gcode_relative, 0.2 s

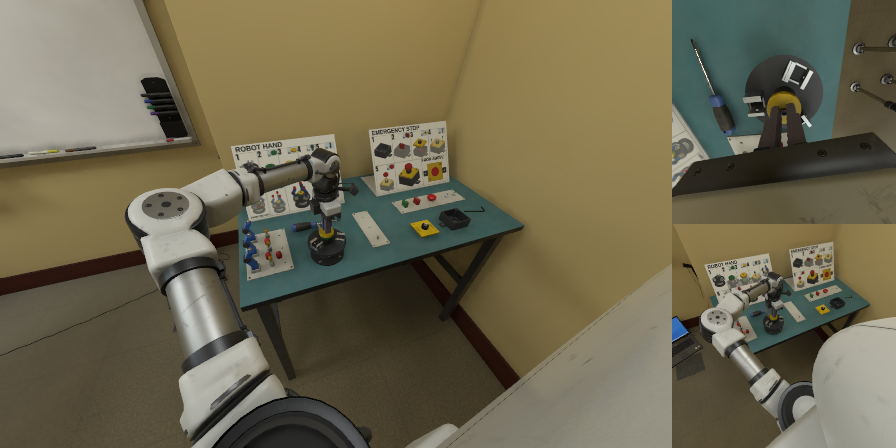R 746 -245 969, 0 1 -100, -100 0 0, 9. Base. Head -26 41. Camera 246 -37 1452, 68 -33 -65, -44 -90 0

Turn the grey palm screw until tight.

G91 G1 X0.0 Y0.0 Z0.0 A0.1 B0.1 C-0.6 S0.0
